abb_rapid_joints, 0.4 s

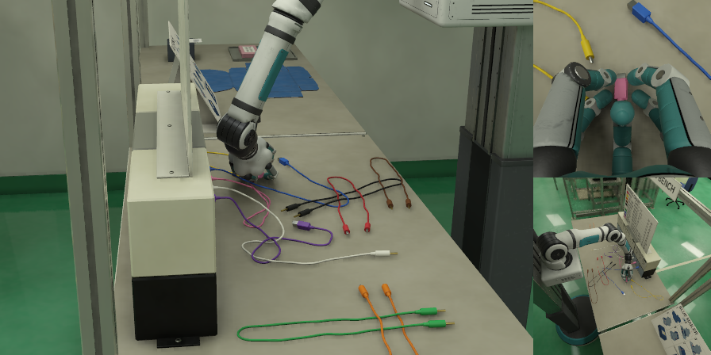R joints -18 95 57 -38 69 -58, 531 4 22, -29 -70 -65, -34 71 -61, 28, tips 0 -25 147, 23 -8 147, 12 16 146, 13 -17 93, -19 -6 147. Torso joints 970. Base. Camera 752 1894 716, -12 -93 -35, -99 12 0
MoveAbsJ [-18.2,95.0,57.3,-37.8,69.3,-58.2], vmax, fine, tool0;
g_MoveTo 28.3;
Set_thumb [0.0,-24.8,146.9];
Set_index [22.9,-7.7,146.7];
Set_middle [12.0,16.5,146.5];
Set_ring [12.7,-17.1,93.5];
Set_little [-19.5,-6.4,146.7];
Set_torso [970.3];
Set_base [0.0,0.0,0.0];

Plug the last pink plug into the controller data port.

MoveAbsJ [-18.2,96.7,55.4,-37.8,69.4,-58.4], vmax, fine, tool0;
g_MoveTo 28.2;
Set_thumb [0.0,-24.6,146.8];
Set_index [22.8,-7.7,146.7];
Set_middle [11.0,17.3,147.2];
Set_ring [12.5,-17.3,93.7];
Set_little [-20.2,-6.1,146.4];
Set_base [-0.1,-0.1,0.0];
